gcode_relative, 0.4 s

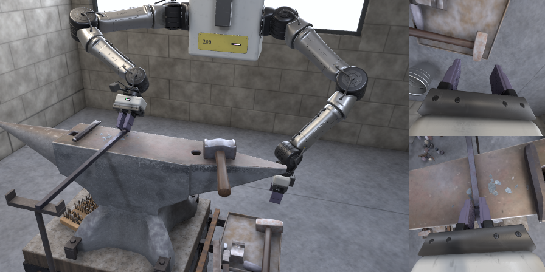R 549 -232 445, 71 -1 -71, -1 -100 0, 14. L 422 297 187, 3 -12 -99, -100 -6 -3, 60. Base. Camera 1429 252 914, -87 -20 -45, -25 97 4

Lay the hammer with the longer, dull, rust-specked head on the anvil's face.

T1 G91 G1 X0.0 Y0.0 Z0.0 A0.0 B0.0 C0.0 S0.3
T2 G91 G1 X-4.9 Y6.6 Z-61.1 A0.9 B0.3 C-1.6 S59.7
